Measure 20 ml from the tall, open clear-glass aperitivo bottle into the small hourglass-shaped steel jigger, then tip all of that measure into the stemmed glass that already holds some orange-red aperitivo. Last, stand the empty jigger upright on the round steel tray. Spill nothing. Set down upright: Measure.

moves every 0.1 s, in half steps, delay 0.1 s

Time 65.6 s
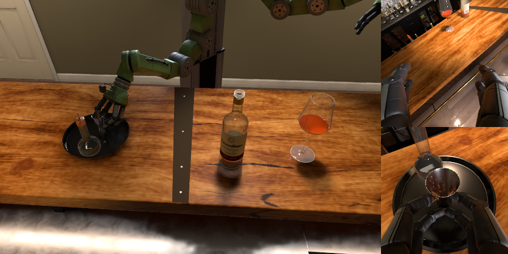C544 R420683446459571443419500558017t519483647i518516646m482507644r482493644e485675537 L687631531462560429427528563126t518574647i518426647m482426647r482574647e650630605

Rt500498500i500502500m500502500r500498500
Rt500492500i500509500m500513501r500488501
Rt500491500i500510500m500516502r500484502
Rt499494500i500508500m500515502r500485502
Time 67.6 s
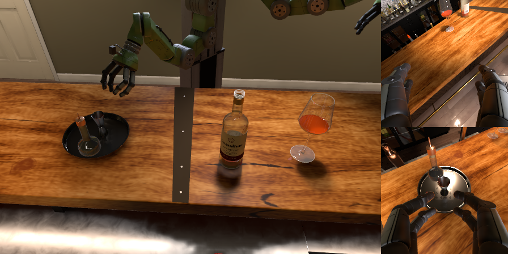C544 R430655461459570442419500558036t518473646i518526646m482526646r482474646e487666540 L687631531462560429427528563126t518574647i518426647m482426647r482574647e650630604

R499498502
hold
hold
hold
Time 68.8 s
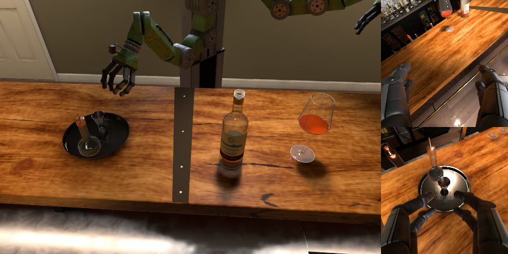C544 R430655461459571443419500558036t518473646i518526646m482526646r482474646e487666540 L687631531462560429427528563126t518574647i518426647m482426647r482574647e650630604

hold
hold
hold
hold
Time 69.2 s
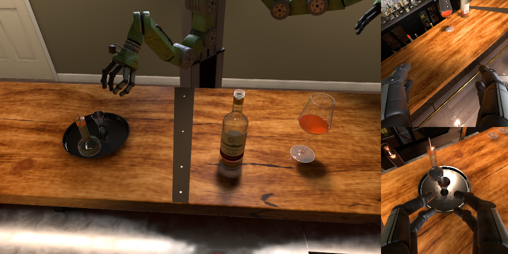C544 R430655461459571443419500558036t518473646i518526646m482526646r482474646e487666540 L687631531462560429427528563126t518574647i518426647m482426647r482574647e650630604

done
